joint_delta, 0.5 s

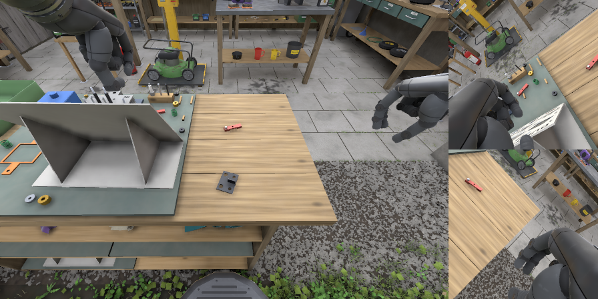R joints 124 85 -88 124 95 -82 26, 374 -333 244, 0 0 -100, 97 26 0, 25, tips 15 27 125, 23 67 126, 7 66 125, -10 40 66, -21 39 60. L joints 130 50 -85 116 92 -95 68, 408 176 326, 0 0 -100, -100 -3 0, 14, tips 17 -27 107, 18 -67 107, 6 -43 75, -10 -40 66, -21 -39 60. Torso joints 274. Base. Head 0 45. Camera 99 -1 492, 67 0 -75, 0 -100 0

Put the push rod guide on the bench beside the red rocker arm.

R500500500500500500500501t500500500m500500500r500500500l500500500 L496678484485444462390501t500500500i500500500m500500500l500500500 B500500500
